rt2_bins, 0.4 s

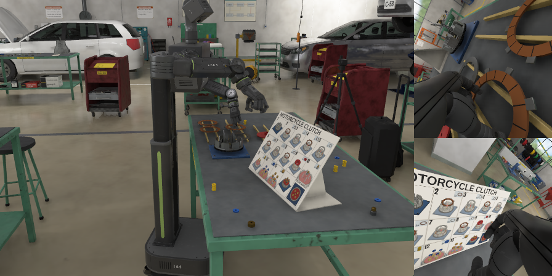R 403 -420 1138, 0 0 -100, 91 -43 0, 20, tips 14 17 90, 14 62 92, 5 37 62, -8 34 56, -18 33 50. L 264 282 875, 27 1 -96, -1 100 0, 46, tips 15 -1 105, 13 -83 106, 5 -37 62, -8 -33 55, -18 -33 50. Base. Camera 439 -1879 1504, -15 94 -31, 99 16 0

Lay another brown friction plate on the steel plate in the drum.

0 128 128 128 128 128 128 190 128 128 128 128 128 128 128 128 128 128 128 128 128 128 128 129 128 144 128 128 128 1 125 132 125 128 126 126 128 128 128 128 128 128 128 128 128 128 128 128
